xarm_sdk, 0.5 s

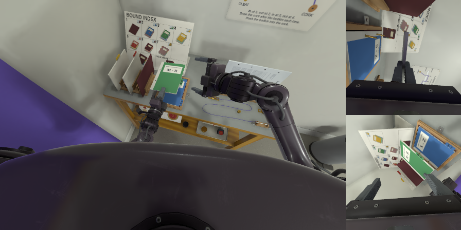R 502 -65 280, 67 55 -50, -60 0 -80, 110. L 521 85 129, 98 -20 0, 2 10 99, 5. Base. Camera 114 4 706, 42 3 -91, 8 -100 0
right.set_servo_cartesian([502.5, -65.4, 280.2, -122.0, 19.7, -62.1])
right.set_gripper_position(850)
left.set_servo_cartesian([520.6, 85.0, 129.2, 89.8, 6.1, 78.4])
left.set_gripper_position(41)
base.move(0.0, 0.0, 0.0)

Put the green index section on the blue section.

right.set_servo_cartesian([502.4, -65.7, 280.2, -122.0, 19.6, -62.0])
left.set_servo_cartesian([516.3, 66.1, 58.8, 89.7, 0.2, 78.5])
left.set_gripper_position(3)
base.move(0.1, 0.1, 0.0)
